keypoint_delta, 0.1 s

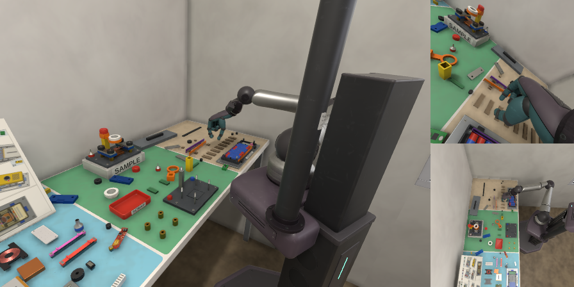R 24 385 949, -4 100 -4, -91 -2 42, 11, tips 15 29 125, 15 65 126, 6 43 74, -10 41 66, -21 39 59. Base. Camera 487, 3 41 91, 100 -6 0

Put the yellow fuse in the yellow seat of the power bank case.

R443501468494499497502500493t500500500i500500500m500500500r500500500l499500500 B500500500
